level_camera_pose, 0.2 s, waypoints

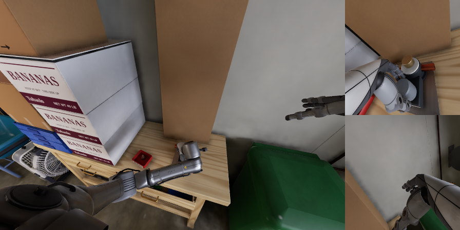R 408 226 317, -39 60 70, 86 -4 51, 104, tips 9 -10 133, 25 112 135, 7 113 135, -11 113 131. L 75 706 464, 2 100 -1, 31 -2 -95, 60, tips 12 -13 134, 26 -89 135, 6 -89 135, -11 -44 71. Camera 789, 0 62 78, 100 0 0
R602556329461560570586496551104t500500500i500500500m500500500r500500500 L519676366502600499531498405060t500500500i500500500m500500500r500500500

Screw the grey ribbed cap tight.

L519676366500600500581500442046t501493500i500508500m500507500r500500499
